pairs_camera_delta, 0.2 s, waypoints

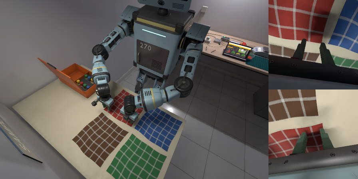R -206 137 923, -7 66 75, -84 -44 31, 36. L -38 218 858, -6 67 74, 84 44 -33, 38. Base. Camera 831, 6 -67 -74

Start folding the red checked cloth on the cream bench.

R: position x=-1 y=+13 z=+11 | L: position x=-2 y=+13 z=+11 rotation rx=-0.1 ry=-0.1 rz=+0.1 | base forward=+0 left=+0 turn_left=+0.0
